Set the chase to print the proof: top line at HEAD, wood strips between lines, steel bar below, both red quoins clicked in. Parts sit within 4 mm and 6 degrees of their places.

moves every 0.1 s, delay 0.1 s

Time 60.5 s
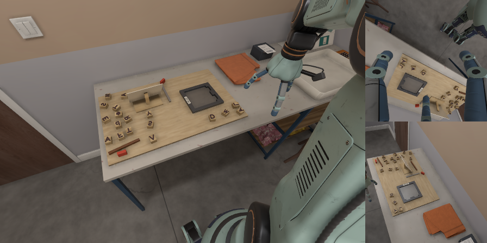C552 R577598358500600501408500460142t500418647i571541647m429541647e549508280

hold
B503501500
B512504500
B525508500
B537512500
B546515500
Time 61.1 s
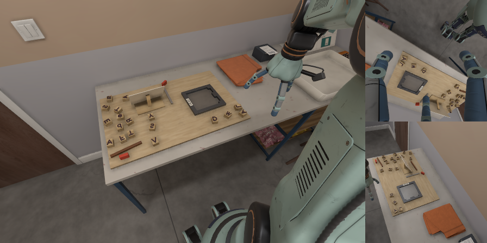C552 R577598359499600501408500460142t500418647i571541647m429541647e550508279

B553518499
B558519499
B560520500
B560520500
B557519500
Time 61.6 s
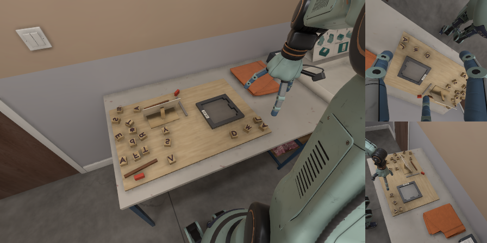C552 R577598358500600501408500460142t500418647i571541647m429541647e552508277

B551517499
B544514499
B533510500
B523507500
B510503500
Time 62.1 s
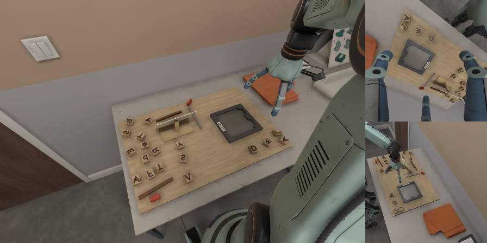C552 R577598358500600501408500460142t500418647i571541647m429541647e551508278

hold
hold
hold
hold
hold
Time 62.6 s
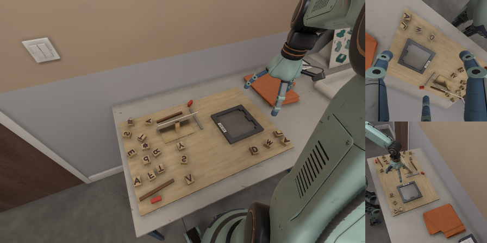C552 R577598358500600501408500460142t500418647i571541647m429541647e549508280

hold
hold
R493503502
R484506504t500505500i495497500m505497500
R473511506500498500500t500512500i490494500m510494500
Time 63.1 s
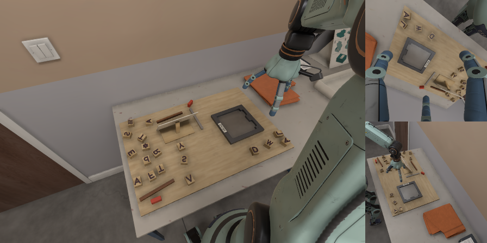C552 R575599359500600501408500460142t500418647i571541647m429541647e549508280

R464515508500496500500i490494500m510494500
R455519511500489500500t500510499i491495499m509495499
R449521512500481500500t500506500i491495500m509495500
R447521513500473501500t500505500i490495500m510495500
R449520512500466501500t500505500i490494500m510494500
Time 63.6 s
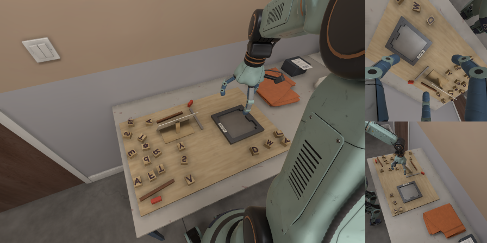C552 R553608364500600500418500442114t500434647i556532647m444532647e546509284

R450520512500462501500t500507500i492495500m508495500
R452519512500462501500t500508500i496498500m504498500
R450520512500465501500t500508500i497499500m503499500
R449521513500470501500t500500501i494497500m506497500
R451520512500479501500t500512499i477487496m523487496
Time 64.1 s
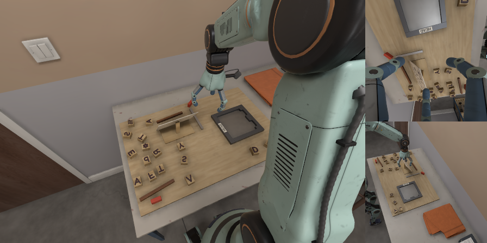C552 R525619371500600500472500404094t500444647i547527647m453527647e539514294

R457518511501488501500t500503500i500499500m500499500
R465514508501494501500i505503500m495503500
R473511506
R481508504
R489504503
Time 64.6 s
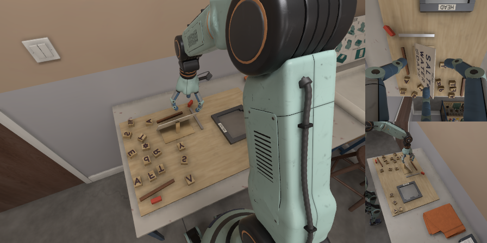C552 R505627375500600500488500401088t500447647i544526647m456526647e531520304

R495502501500500500500
Ri501500500m499500500
hold
hold
hold
R501500494
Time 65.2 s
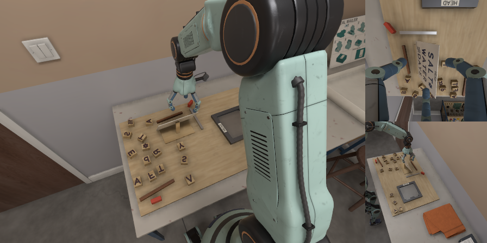C552 R503628376500600500488500401090t500447647i546526646m454526646e529522305

R501500486t500506500i495497500m505497500
R502501475500498500500t500512500i489494500m511494500
R503502465500495499500
R504504456500489498500t500512500i490494500m510494500
R504506449499483498500t500505499i495497499m505497499
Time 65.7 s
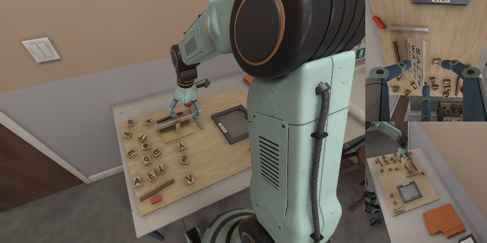C552 R504629363501600500493500400069t500458647i537521647m463521647e531517298

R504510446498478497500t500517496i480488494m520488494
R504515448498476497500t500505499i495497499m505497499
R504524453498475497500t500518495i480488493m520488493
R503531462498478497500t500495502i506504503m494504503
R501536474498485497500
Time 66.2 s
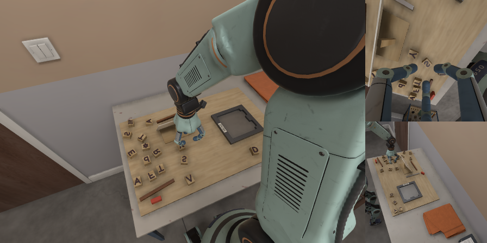C552 R506638337506600500535498406031t500475644i520511643m480511643e532511286

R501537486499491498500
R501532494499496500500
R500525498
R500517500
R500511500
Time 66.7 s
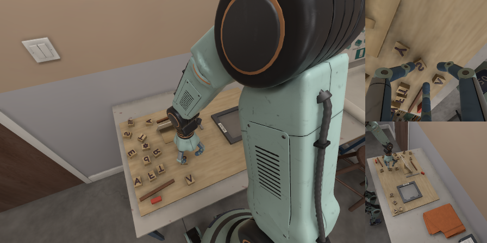C552 R507655331508600499546495411052t500466647i529517647m471517647e526516294

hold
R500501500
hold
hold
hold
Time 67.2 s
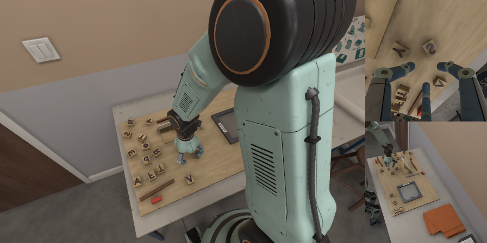C552 R507657331508600499545495411053t500465647i529517647m471517647e525518296

hold
R503497502500499498500
R508494505500499496500
R514495510500499493500
R520498513500499490500
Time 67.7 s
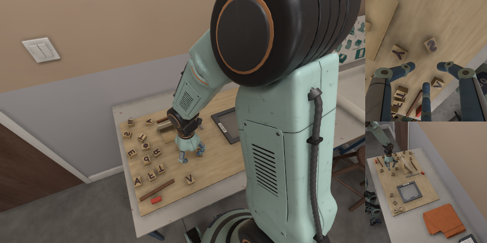C552 R509655332512599499546494412053t500465647i529517647m471517647e525517296

R520501513500499490500
R517502511500499491500
R511503507500499494500
R505503503501500497500
R502502501
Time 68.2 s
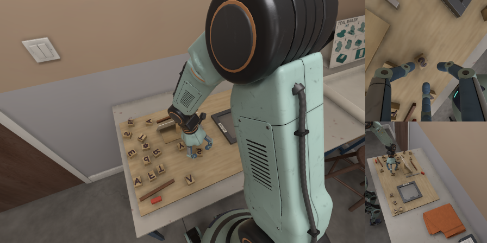C552 R518656337526596499546487412053t500465647i529517647m471517647e524520300

R501501500500500499500
hold
hold
hold
R503502502
R507505504500501500500
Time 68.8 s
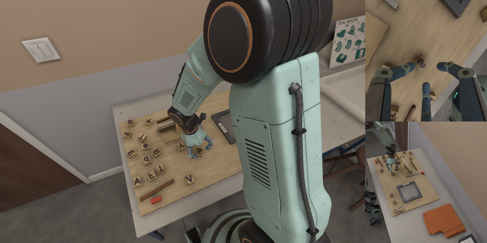C552 R519656338527596500546486412053t500465647i529517647m471517647e524520301

R509508505
R509510504500502500500
R507512503
R504513502
R502511500
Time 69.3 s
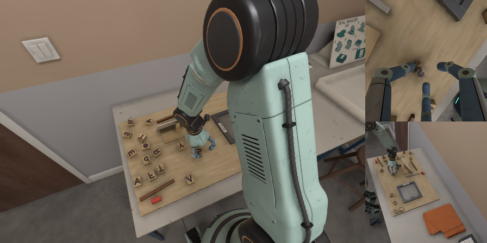C552 R523661340527596499544486411053t500465647i529517647m471517647e524523305

R500510500t500505500i496497500m504497500
R500508500
R500505500t500505500i496497500m504497500
R500502500t500505500i496498500m504498500
Rt500502500i498499500m502499500
